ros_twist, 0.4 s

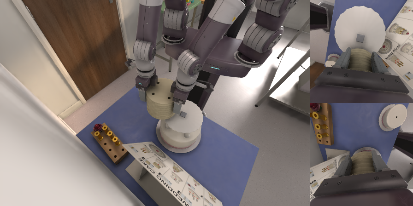R 399 -165 264, 1 -1 -100, -100 -7 -1, 61. L 389 -7 262, 1 -1 -100, 100 7 1, 61. Base. Camera 760 67 765, -53 -28 -80, -47 88 0

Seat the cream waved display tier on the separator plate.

right_twist: {linear: {x: -0.052, y: 0.198, z: 0.007}, angular: {x: 0.02, y: 0.01, z: -0.29}}
right_gripper: {position: 0.060}
left_twist: {linear: {x: -0.010, y: 0.198, z: 0.007}, angular: {x: 0.00, y: 0.01, z: -0.30}}
left_gripper: {position: 0.060}
cmd_vel: {linear: {x: 0.000, y: 0.000}, angular: {z: 0.000}}
